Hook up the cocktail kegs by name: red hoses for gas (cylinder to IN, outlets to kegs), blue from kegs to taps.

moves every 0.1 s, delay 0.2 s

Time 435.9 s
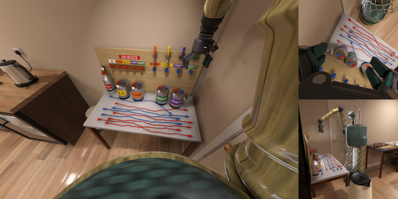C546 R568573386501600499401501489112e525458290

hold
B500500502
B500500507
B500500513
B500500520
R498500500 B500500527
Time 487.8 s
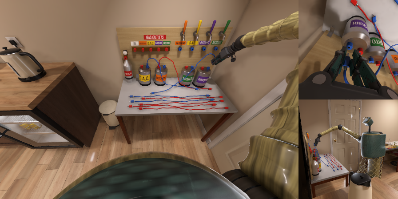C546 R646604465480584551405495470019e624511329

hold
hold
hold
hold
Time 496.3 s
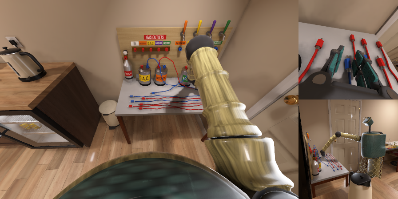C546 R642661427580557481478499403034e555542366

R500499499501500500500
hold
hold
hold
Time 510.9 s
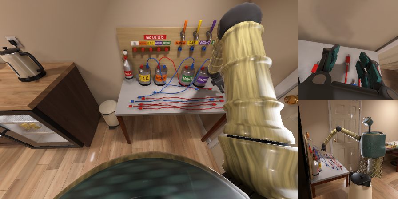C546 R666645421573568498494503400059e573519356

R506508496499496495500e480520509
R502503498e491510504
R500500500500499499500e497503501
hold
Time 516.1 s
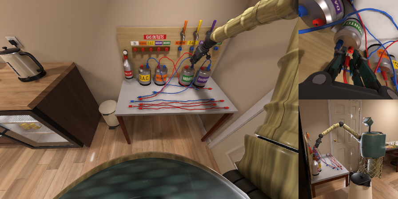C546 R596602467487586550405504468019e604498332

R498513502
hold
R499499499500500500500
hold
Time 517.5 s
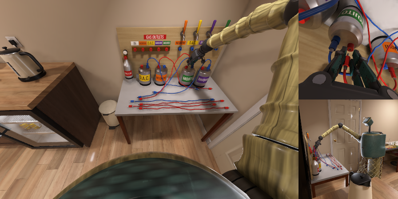C546 R594608471484582555404500472019e605502334

R499508500
R499507499
R499507499
R499508499
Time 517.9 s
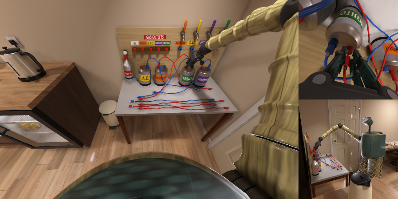C546 R593612471484582555404500472019e605504336

R500509499499500500500
R500508499
hold
hold
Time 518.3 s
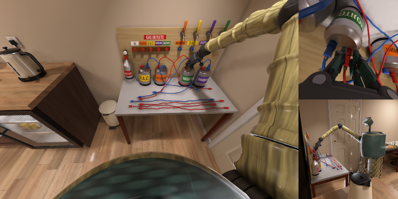C546 R593615471484582555404500472019e606505337

hold
R500510498498500499500
R500516498497500499500
R500521497496500500500
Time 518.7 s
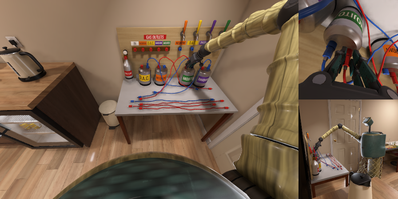C546 R593615471484582556404500472019e606505337

R500524497494499500500
R500521497
R500520497
R500515498496500500500
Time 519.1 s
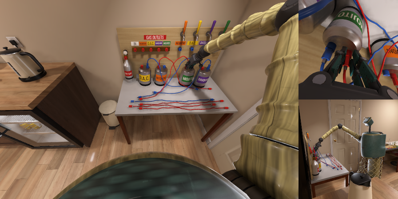C546 R593616472484581556404500472019e606506338

R500509499497500500500
R500504499498500500500
R500500500499500500500
R500499500
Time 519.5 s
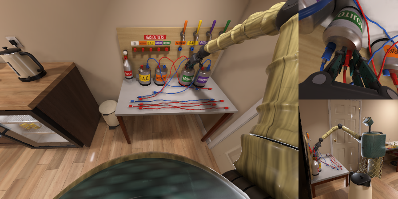C546 R593616471484581556404500472019e606506337

hold
hold
hold
R500499500
hold
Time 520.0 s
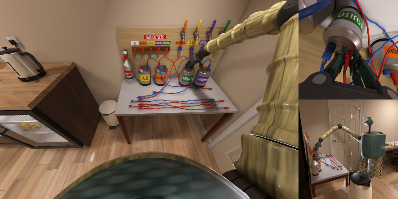C546 R593616471484582555404500472019e606505337

hold
R500498500500500499515
hold
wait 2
R500496496
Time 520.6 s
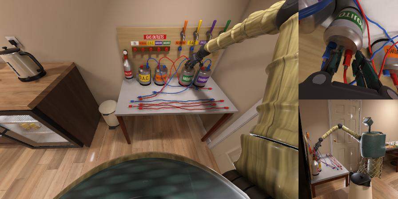C546 R593616471484582555404501472034e605505337

R502487489
R498480480499502502500
R488478471495505504500
R477481468491508506500
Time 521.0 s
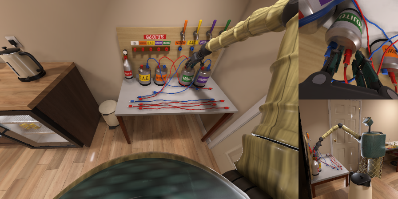C546 R593612468484582555404500472034e606503335

R468486468489510508500
R465491469488511509500
R465492469487512509500
R464494471487512509500
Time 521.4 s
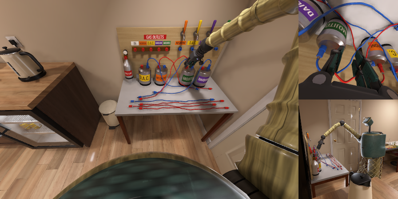C546 R581605453482587545402486488034e597488327

R462496472487511509500
R462500474487511509500
R462503477488511509500
R461508478487512510503
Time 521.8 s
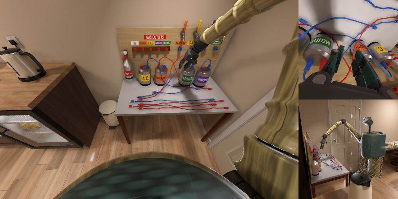C546 R568603442478591534404474507034e589482324

R461510480487511509500
R460513482487511509505
R459515484488511509500
R460517486488511509500
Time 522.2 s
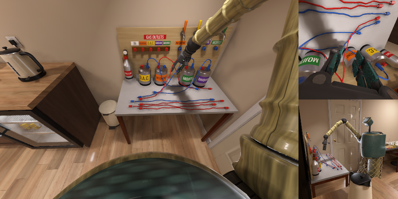C546 R552606433471593522411465529039e580480325

R461519487488511510500
R459521487488512510504
R459521487488512509500
R459520487488511509503
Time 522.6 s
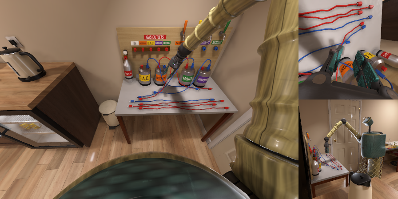C546 R534614427461591511423461551042e573483330

R460519487489511510500
R460520488489512510500
R460520488488512509500
R459519488488511509504
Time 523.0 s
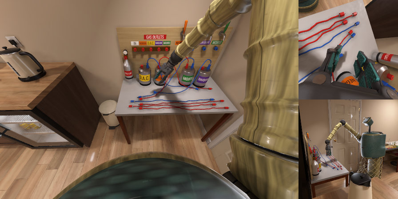C546 R516623421450587503439462570046e570488336

R459519487489511509500
R461520488489512510500
R461520488488512510500
R461520488488511509505
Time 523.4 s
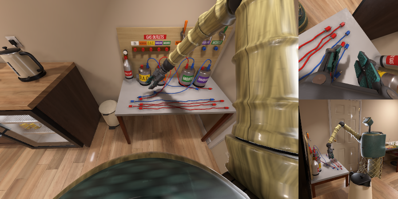C546 R499632416439580498458469585050e567496343

R459520487489511509500
R460520488489512510500e504528517
R461520488488512510500e505530517
R463519490489511509504
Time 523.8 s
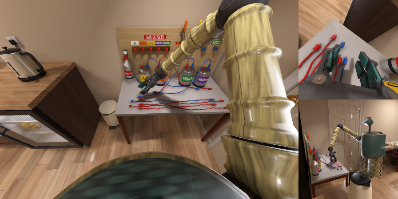C546 R479642409427569497480483596055e567509352

R465517490490511508500
R472513492492509507500
R481510494495506505500
R490506497497504503500
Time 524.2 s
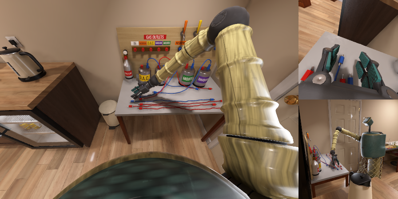C546 R465649405420560498495496600059e569519357

R496502499
hold
hold
hold
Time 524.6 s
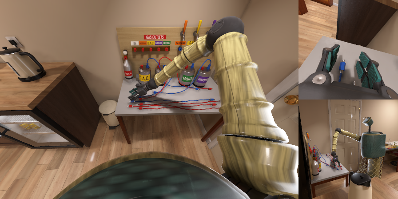C546 R461651404418557500500500600059e571526359

R500510498500498500470
R500519496500497500500
R500523497500497500500
R501520498
R501517498
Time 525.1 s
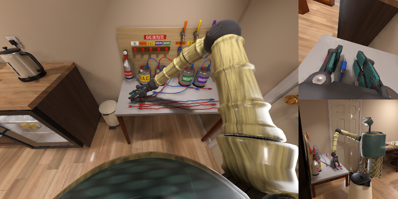C546 R461655403418557498497500600031e570529361

R500514500
R500508501
hold
hold
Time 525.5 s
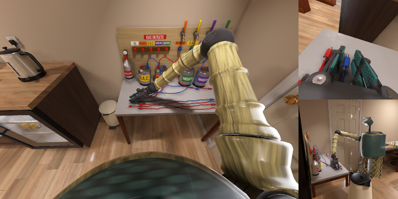C546 R461663403418557496496500600029e570536363

R500500499500500499470
hold
hold
hold
